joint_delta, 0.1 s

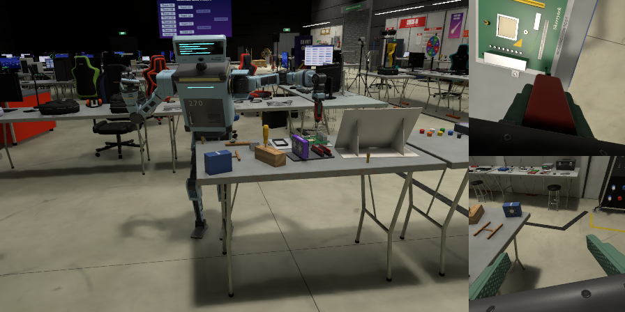R joints 16 46 70 141 -74 88 -15, 319 -390 355, 78 51 -36, 59 -79 17, 110. L joints 108 131 -84 89 -85 91 -118, 69 749 186, 1 0 -100, -97 -25 -1, 42. Torso joints 424. Base. Camera 2381 550 611, -94 -15 -30, -15 99 -2

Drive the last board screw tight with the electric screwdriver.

R501503499503499498505500 L507497482495500490496490 B500500500
